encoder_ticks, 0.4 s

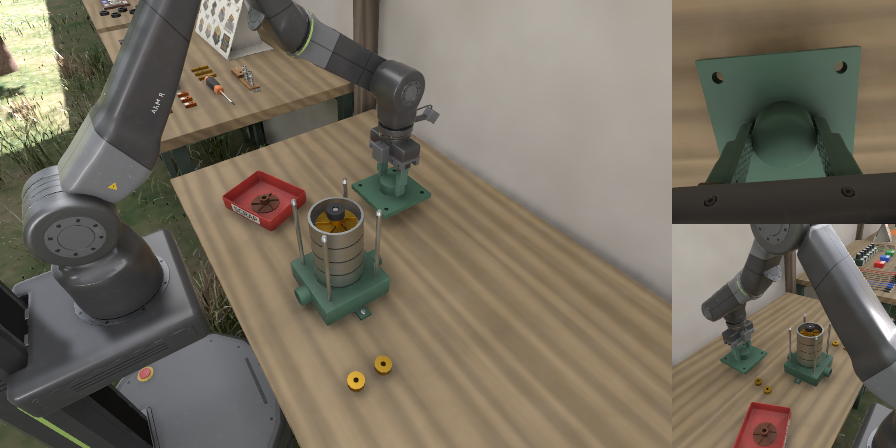R joints -2 51 73 0 56 1, 638 -47 74, -1 0 -100, 2 -100 0, 52. Torso joints 433. Camera 206 -574 604, 34 63 -70, 86 -51 -4
2027,2630,2875,2048,2688,2055,52,433

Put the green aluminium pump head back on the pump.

2033,2529,2841,2048,2823,2049,42,433
